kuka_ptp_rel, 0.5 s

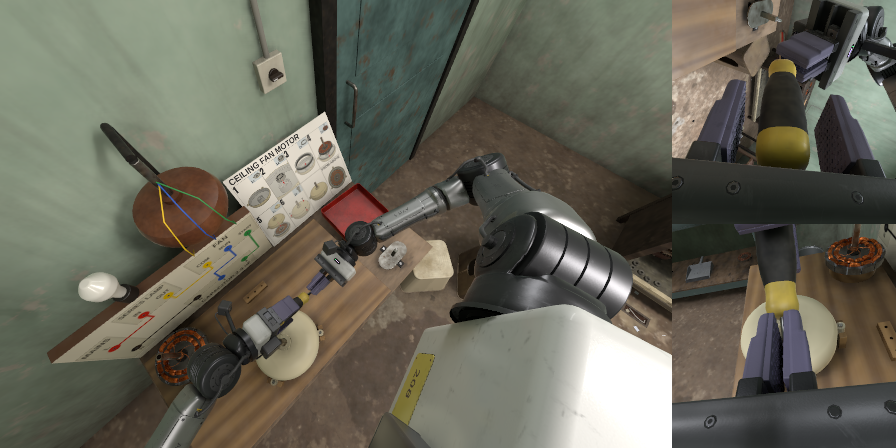R joints 5 58 -54 120 -40 22 -108, 306 -132 1043, 22 96 -18, 97 -23 0, 5. L joints 50 34 -88 115 -91 31 46, 324 -51 1072, -20 -86 -46, -10 -45 89, 55. Torso joints 547. Base. Camera 193 -52 1674, 23 -37 -90, -85 -53 0

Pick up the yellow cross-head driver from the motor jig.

R: PTP_REL {A1 -0.09, A2 0.00, A3 0.04, A4 0.00, A5 0.01, A6 0.02, A7 -0.07}
R: GRIP(0.0)
L: PTP_REL {A1 -0.32, A2 -1.65, A3 -0.58, A4 -0.89, A5 -2.43, A6 -0.35, A7 1.69}
L: GRIP(14.9)
